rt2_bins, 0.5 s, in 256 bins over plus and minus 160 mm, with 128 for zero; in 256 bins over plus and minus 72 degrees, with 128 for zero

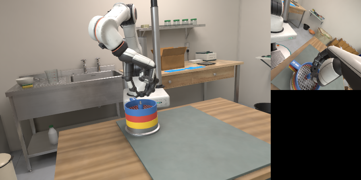R 550 -16 168, -1 0 -100, -35 94 1, 26, tips 21 44 176, 33 93 177, 8 89 177, -14 61 80, -31 60 72. Base. Camera 1316 -67 379, -97 3 -25, 6 99 -8

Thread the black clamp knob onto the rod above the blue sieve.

0 135 121 124 128 128 128 235 128 128 128 128 128 128 128 128 128 128 128 128 128 128 128 128 128 128
